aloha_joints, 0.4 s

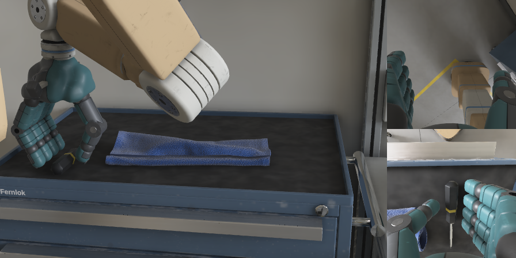R joints -1 37 114 40 -106 -29, 376 -388 42, 4 3 -100, 72 69 5, 45, tips 0 -36 181, 43 34 184, 14 34 184, -14 34 184, -43 34 184. L joints 49 13 57 15 -105 97, 652 242 98, 0 0 -100, 0 -100 0, 156, tips 0 97 180, 43 -93 183, 14 -93 183, -14 -93 183, -43 -93 183. Torso joints 728. Camera -586 -41 407, 79 -53 -32, -57 -82 -3
[0.857, 0.224, 0.999, 0.258, -1.829, 1.698, 1.00, 0.000, 0.097, 0.180, 0.043, -0.093, 0.183, 0.014, -0.093, 0.183, -0.014, -0.093, 0.183, -0.043, -0.093, 0.183, -0.010, 0.647, 1.992, 0.703, -1.846, -0.498, 0.28, 0.000, -0.036, 0.181, 0.043, 0.034, 0.184, 0.014, 0.034, 0.184, -0.014, 0.034, 0.184, -0.043, 0.034, 0.184, 0.728]

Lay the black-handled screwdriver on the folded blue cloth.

[0.858, 0.224, 0.999, 0.257, -1.829, 1.698, 1.00, 0.000, 0.097, 0.180, 0.043, -0.093, 0.183, 0.014, -0.093, 0.183, -0.014, -0.093, 0.183, -0.043, -0.093, 0.183, -0.012, 0.644, 1.989, 0.699, -1.843, -0.502, 0.29, 0.000, -0.037, 0.181, 0.043, 0.034, 0.184, 0.014, 0.034, 0.184, -0.014, 0.034, 0.184, -0.043, 0.034, 0.184, 0.728]
